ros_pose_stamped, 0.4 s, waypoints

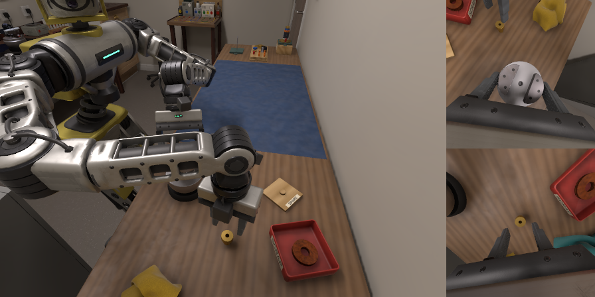R 556 -316 80, 0 0 -100, 99 -14 0, 47. L 400 -187 120, 19 -48 -86, -93 -37 1, 86. Base. Camera 602 -555 502, -19 73 -65, 97 26 1
right_pose: {position: {x: 0.5555, y: -0.3160, z: 0.0803}, orientation: {x: 0.755, y: 0.656, z: -0.001, w: 0.002}}
right_gripper: {position: 0.0466}
left_pose: {position: {x: 0.3998, y: -0.1870, z: 0.1202}, orientation: {x: 0.799, y: -0.538, z: 0.220, w: 0.151}}
left_gripper: {position: 0.0863}
base: {forward: 0.0000, left: 0.0000, turn_left: 0.000}

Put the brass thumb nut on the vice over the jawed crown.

right_pose: {position: {x: 0.5552, y: -0.3159, z: 0.0808}, orientation: {x: 0.755, y: 0.656, z: -0.001, w: 0.002}}
left_pose: {position: {x: 0.3994, y: -0.1861, z: 0.0964}, orientation: {x: 0.799, y: -0.538, z: 0.221, w: 0.151}}
left_gripper: {position: 0.0762}
